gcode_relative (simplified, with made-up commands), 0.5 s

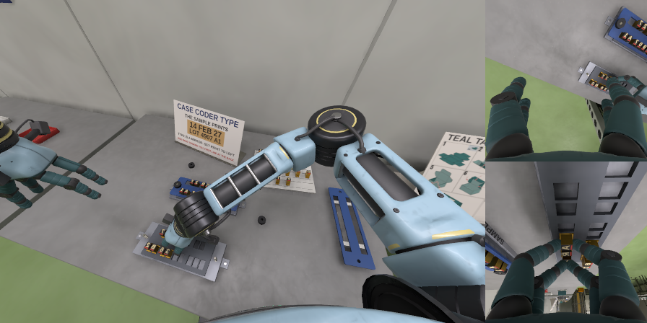R 319 151 48, 18 44 -88, -91 42 3, 11, tips 19 -12 131, 19 15 131, -19 7 130, -19 -5 130. L 382 341 235, 0 0 -100, 0 -100 0, 112, tips 19 66 131, 19 -66 131, -19 -66 131, -19 66 131. Base. Camera 131 -11 542, 66 -11 -74, -17 -99 0

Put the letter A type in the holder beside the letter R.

T1 G91 G1 X0.0 Y0.0 Z0.0 A0.0 B0.0 C0.0 S29.8
T1 M100 (thumb) -0.3 -12.5 1.7
T1 M100 (index) 0.0 15.4 2.9
T1 M100 (middle) 0.0 17.1 3.0
T1 M100 (ring) 0.0 -20.1 3.0
